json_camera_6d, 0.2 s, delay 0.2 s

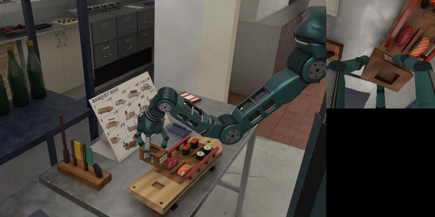R -46 159 1136, -1 90 44, 79 27 -55, 59, tips 0 -36 152, 33 19 153, -34 20 152. Base. Camera 831, 2 -89 -46
{"arm": {"position": [-0.046, 0.159, 1.136], "rotation": [0.617, -0.342, 0.709, 0.787, 0.274, -0.553], "gripper": 0.059, "thumb": [0.000, -0.036, 0.152], "index": [0.033, 0.019, 0.153], "middle": [-0.034, 0.020, 0.152]}, "base": [0.000, 0.000, 0.000]}

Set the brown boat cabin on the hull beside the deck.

{"arm": {"position": [-0.027, 0.219, 1.089], "rotation": [0.607, -0.357, 0.710, 0.795, 0.289, -0.534], "gripper": 0.045, "thumb": [0.000, -0.027, 0.150], "index": [0.016, 0.012, 0.148], "middle": [-0.018, 0.013, 0.148]}, "base": [0.000, 0.000, 0.001]}
